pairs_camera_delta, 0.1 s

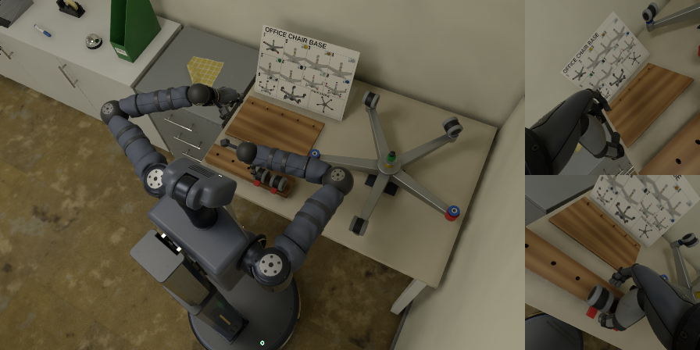R -10 -29 1615, 0 62 78, 50 -68 54, 61, tips 15 9 124, 24 85 125, 6 85 125, -10 40 66, -21 39 59. L -110 -240 1624, 10 46 88, -68 68 -28, 28, tips 16 -17 107, 16 -77 107, 6 -43 74, -10 -40 66, -21 -39 60. Base. Camera 2300, -11 -46 -88

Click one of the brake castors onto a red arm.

R: position x=-1 y=+1 z=+1 rotation rx=+0.4 ry=-0.3 rz=-0.1 grip=-1 thumb thumb_x=+0 thumb_y=+0 thumb_z=+0 index index_x=+0 index_y=+0 index_z=+0 middle middle_x=+0 middle_y=+1 middle_z=+0 ring ring_x=+0 ring_y=+1 ring_z=-1 little little_x=+0 little_y=+0 little_z=+0 | L: position x=+0 y=+0 z=+0 grip=+1 thumb thumb_x=-1 thumb_y=+1 thumb_z=+0 index index_x=+0 index_y=+0 index_z=+0 middle middle_x=+0 middle_y=+0 middle_z=-1 ring ring_x=+0 ring_y=+0 ring_z=+0 little little_x=+0 little_y=+0 little_z=+0 | base forward=+0 left=+0 turn_left=+0.0
